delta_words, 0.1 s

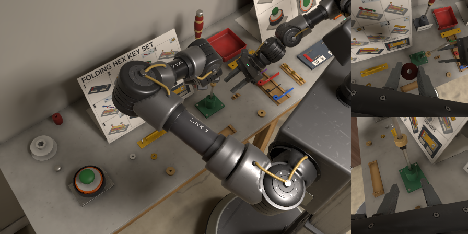R 224 1239 890, -69 66 -29, -39 0 92, 46. L 80 1050 775, -5 87 50, 99 0 11, 31. Camera 1359, 0 86 51, 100 0 0

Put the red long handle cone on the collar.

R right 0 L right 37 up 26 away 28 cw 11 close 31
